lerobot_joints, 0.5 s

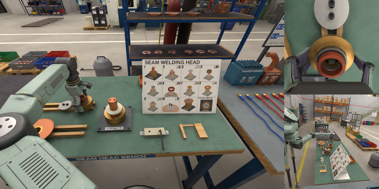R joints -63 99 92 68 81 91 87, 778 311 36, 0 0 -100, 100 -2 0, 109. Torso joints 618. Base. Head -4 40. Camera 242 -5 537, 76 -5 -64, -6 -100 0
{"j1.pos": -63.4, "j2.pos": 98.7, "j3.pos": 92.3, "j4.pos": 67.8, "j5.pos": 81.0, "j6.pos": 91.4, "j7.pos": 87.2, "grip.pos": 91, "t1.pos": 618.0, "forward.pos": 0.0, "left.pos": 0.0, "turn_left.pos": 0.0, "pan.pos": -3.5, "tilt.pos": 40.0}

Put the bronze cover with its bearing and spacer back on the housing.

{"j1.pos": -62.2, "j2.pos": 105.8, "j3.pos": 87.8, "j4.pos": 64.1, "j5.pos": 76.7, "j6.pos": 98.7, "j7.pos": 88.3, "grip.pos": 83, "t1.pos": 618.6, "forward.pos": 0.2, "left.pos": 0.0, "turn_left.pos": 0.0, "pan.pos": -3.7, "tilt.pos": 40.0}
